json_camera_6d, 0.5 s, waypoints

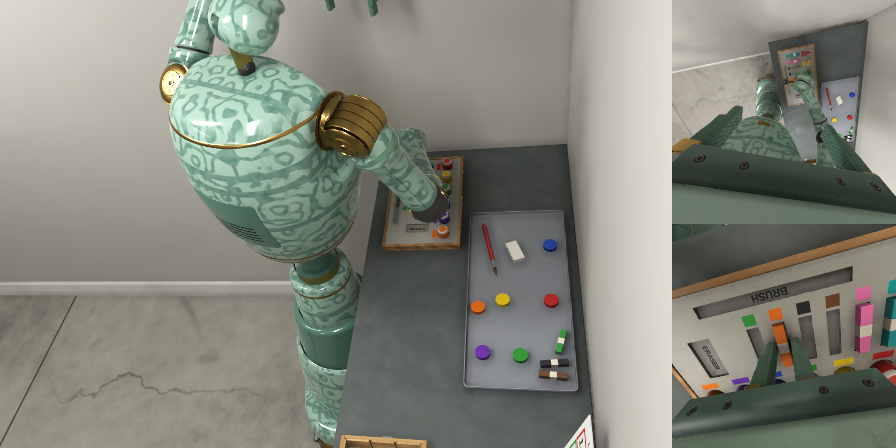R 246 -82 1885, 23 66 72, 16 -75 64, 21. L 36 -506 1499, 23 66 72, 82 27 -51, 110. Base. Camera 1390, -23 -66 -72
{"right": {"position": [0.246, -0.082, 1.885], "rotation": [-0.961, 0.031, 0.275, 0.160, -0.750, 0.642], "gripper": 0.021}, "left": {"position": [0.036, -0.506, 1.499], "rotation": [0.530, -0.701, 0.476, 0.817, 0.272, -0.508], "gripper": 0.110}, "base": [0.000, 0.000, 0.000]}

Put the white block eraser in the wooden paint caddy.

{"right": {"position": [0.265, -0.082, 1.844], "rotation": [-0.932, -0.064, 0.357, 0.283, -0.743, 0.606], "gripper": 0.042}, "left": {"position": [0.036, -0.506, 1.499], "rotation": [0.530, -0.701, 0.476, 0.817, 0.273, -0.508], "gripper": 0.110}, "base": [0.000, 0.000, 0.000]}
